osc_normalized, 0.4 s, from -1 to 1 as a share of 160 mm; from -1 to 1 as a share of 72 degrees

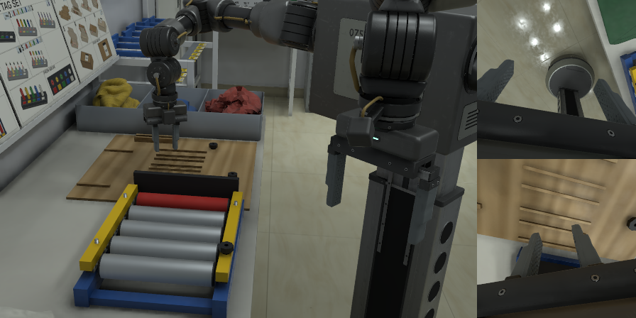R 284 -543 133, 0 0 -100, -93 36 0, 42. L 564 287 371, 0 0 -100, 0 -100 0, 110. Base. Camera 1097 598 691, -64 -66 -39, -73 68 3

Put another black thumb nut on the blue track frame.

[-0.530, -0.281, -0.017, 0.004, -0.002, 0.008, 0.24, 0.000, 0.000, 0.000, 0.000, 0.000, 0.000, -1.00, 0.000, 0.000, 0.000]
